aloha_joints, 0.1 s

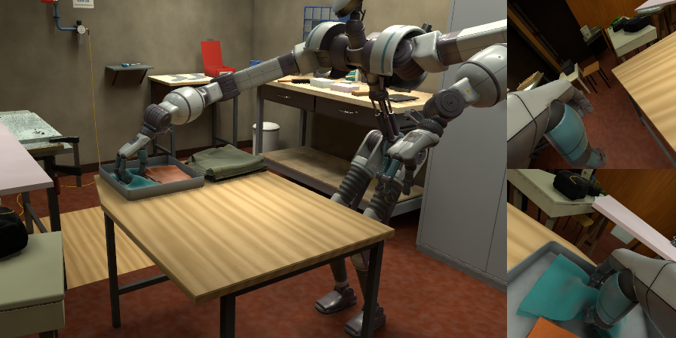R joints 88 43 -69 73 48 -50 36, 924 -317 754, 2 0 -100, 100 2 2, 32, tips 21 31 153, 30 83 154, 6 84 154. L joints 60 111 -56 120 63 -24 45, 542 606 935, 10 1 -100, -99 -10 -10, 80, tips 21 -8 153, 30 -108 155, 5 -108 155. Torso joints 421. Base. Camera 1519 1389 1372, -53 -79 -31, -83 55 3
[1.042, 1.939, -0.986, 2.088, 1.092, -0.412, 0.781, 0.67, 0.021, -0.008, 0.153, 0.030, -0.108, 0.155, 0.005, -0.108, 0.155, 1.536, 0.751, -1.210, 1.282, 0.837, -0.872, 0.625, 0.27, 0.021, 0.031, 0.153, 0.030, 0.083, 0.154, 0.006, 0.084, 0.154, 0.421, 0.000, 0.000, 0.000]

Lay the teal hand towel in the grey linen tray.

[1.042, 1.939, -0.985, 2.088, 1.093, -0.413, 0.780, 0.67, 0.021, -0.008, 0.153, 0.030, -0.108, 0.155, 0.005, -0.108, 0.155, 1.535, 0.752, -1.210, 1.283, 0.838, -0.872, 0.625, 0.36, 0.021, 0.025, 0.153, 0.030, 0.091, 0.154, 0.006, 0.090, 0.155, 0.420, 0.000, 0.000, 0.000]
